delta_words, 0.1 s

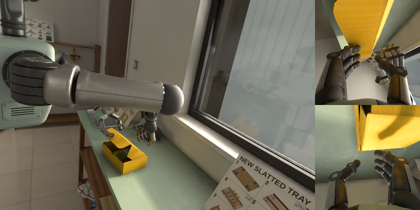R 13 503 916, -4 97 26, -71 -21 67, 34, tips 0 -27 145, 23 25 146, 0 25 147, -23 25 147. L -150 474 916, 67 70 -24, 68 -45 58, 35, tips 0 27 144, 23 -25 147, 0 -25 146, -23 -25 146. Base. Camera 669, 5 31 95, 99 -15 0

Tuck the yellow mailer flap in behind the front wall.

R left 2 down 14 away 51 tipnear 1 cw 12 tipleft 5 open 1t500500500i500500500m500500500r500499500 L right 0 close 1t500500500i500500500m500500500r500500500 B500500500
